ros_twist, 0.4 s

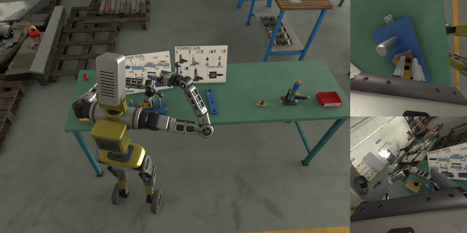R 289 -182 501, 37 91 -20, 83 -42 -36, 110. L 400 -87 75, -1 -1 -100, -94 33 0, 19. Base. Camera -762 -533 1518, 60 14 -79, 22 -98 -1

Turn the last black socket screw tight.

right_twist: {linear: {x: 0.000, y: 0.000, z: 0.000}, angular: {x: 0.00, y: 0.00, z: 0.00}}
right_gripper: {position: 0.110}
left_twist: {linear: {x: 0.000, y: 0.000, z: 0.001}, angular: {x: 0.00, y: 0.00, z: 0.07}}
left_gripper: {position: 0.000}
cmd_vel: {linear: {x: 0.000, y: 0.000}, angular: {z: 0.000}}
